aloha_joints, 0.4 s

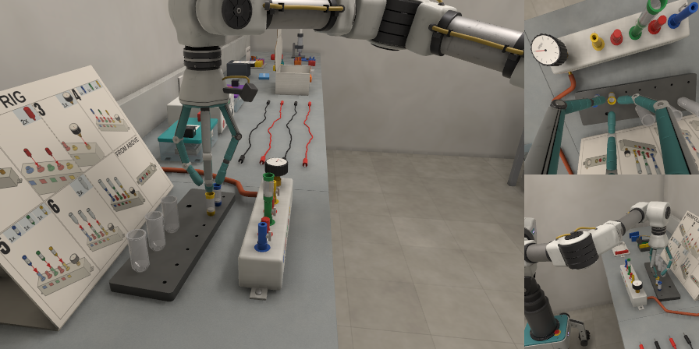R joints 117 38 -98 88 101 -92 1, 704 -215 87, 0 0 -100, 66 75 0, 26, tips 0 -20 200, 17 10 199, -17 10 200. Torso joints 197. Camera 486 400 393, 17 -89 -41, -98 -19 1
[2.037, 0.668, -1.706, 1.539, 1.765, -1.607, 0.009, 0.15, 0.000, -0.020, 0.200, 0.017, 0.010, 0.199, -0.017, 0.010, 0.200, 0.197]

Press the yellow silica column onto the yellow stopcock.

[2.015, 0.679, -1.741, 1.564, 1.746, -1.555, 0.018, 0.15, 0.000, -0.020, 0.200, 0.017, 0.010, 0.199, -0.017, 0.010, 0.200, 0.196]
